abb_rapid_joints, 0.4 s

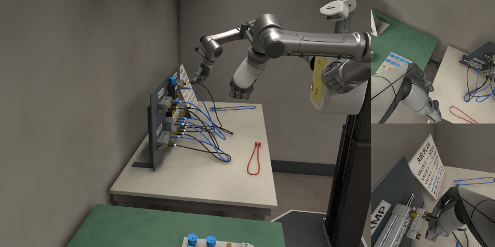R joints 92 60 -89 85 -104 74 -27, 738 -249 277, 49 37 -79, 0 -91 -42, 0, tips 18 39 121, 19 61 123, 7 49 67, -11 47 60. L joints 45 117 -46 87 -46 80 -133, 459 503 463, -12 -74 -66, -60 -48 64, 12, tips 16 -31 122, 18 -71 124, 7 -47 80, -11 -43 71. Torso joints 743. Base. Camera 471 1555 759, 16 -91 -37, -99 -17 0
T_ROB_R: MoveAbsJ [92.1,60.0,-89.3,84.5,-103.5,74.2,-27.3], vmax, fine, tool0;
T_ROB_R: g_MoveTo 0.0;
T_ROB_R: Set_thumb [17.9,39.0,121.1];
T_ROB_R: Set_index [19.5,61.4,122.6];
T_ROB_R: Set_middle [6.8,48.7,67.4];
T_ROB_R: Set_ring [-10.9,46.8,60.2];
T_ROB_L: MoveAbsJ [45.0,116.7,-45.5,87.3,-46.3,80.3,-132.8], vmax, fine, tool0;
T_ROB_L: g_MoveTo 11.6;
T_ROB_L: Set_thumb [16.4,-30.8,122.2];
T_ROB_L: Set_index [17.7,-70.6,123.8];
T_ROB_L: Set_middle [6.6,-46.6,79.8];
T_ROB_L: Set_ring [-10.7,-43.4,71.2];
Set_torso [742.6];
Set_base [0.0,0.0,0.0];

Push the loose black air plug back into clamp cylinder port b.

T_ROB_R: MoveAbsJ [92.0,59.6,-89.4,84.0,-103.8,73.9,-27.4], vmax, fine, tool0;
T_ROB_R: Set_thumb [18.8,50.9,117.3];
T_ROB_R: Set_index [21.4,49.5,117.7];
T_ROB_R: Set_middle [6.8,49.7,66.4];
T_ROB_R: Set_ring [-10.9,47.8,59.2];
T_ROB_L: g_MoveTo 11.8;
T_ROB_L: Set_thumb [16.7,-30.8,122.3];
T_ROB_L: Set_index [17.5,-70.2,123.7];
T_ROB_L: Set_middle [6.2,-47.1,79.4];
T_ROB_L: Set_ring [-10.7,-43.4,71.3];
Set_base [0.1,0.2,0.0];
